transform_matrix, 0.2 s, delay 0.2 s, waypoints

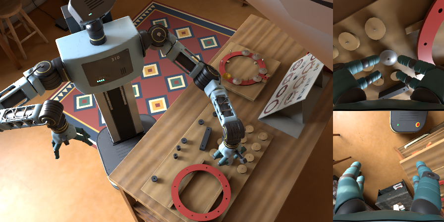R 356 -241 215, 0 0 -100, 0 100 0, 112, tips 19 -66 131, 19 66 131, -19 66 131, -19 -66 131. L 583 327 36, -1 0 -100, 14 -99 0, 30, tips 18 23 109, 19 -23 109, -19 -23 109, -19 23 109. Base. Camera 1077 -71 1248, -56 17 -81, 39 92 -7
right matrix: -1.000 0.000 -0.001 0.356 0.000 1.000 -0.001 -0.241 0.001 -0.001 -1.000 0.215; gripper: 0.112; thumb: 0.019 -0.066 0.131; index: 0.019 0.066 0.131; middle: -0.019 0.066 0.131; ring: -0.019 -0.066 0.131
left matrix: 0.990 0.138 -0.011 0.583 0.138 -0.990 -0.001 0.327 -0.011 -0.001 -1.000 0.036; gripper: 0.030; thumb: 0.018 0.023 0.109; index: 0.019 -0.023 0.109; middle: -0.019 -0.023 0.109; ring: -0.019 0.023 0.109
base: 0.000 0.000 0.000

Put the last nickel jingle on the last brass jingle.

right matrix: -1.000 -0.001 -0.001 0.356 -0.001 1.000 0.001 -0.241 0.001 0.001 -1.000 0.215
left matrix: 0.991 0.132 0.002 0.584 0.132 -0.991 0.004 0.327 0.002 -0.004 -1.000 0.031; index: 0.019 -0.023 0.110; middle: -0.019 -0.024 0.109; ring: -0.019 0.022 0.109
base: 0.000 0.000 0.001
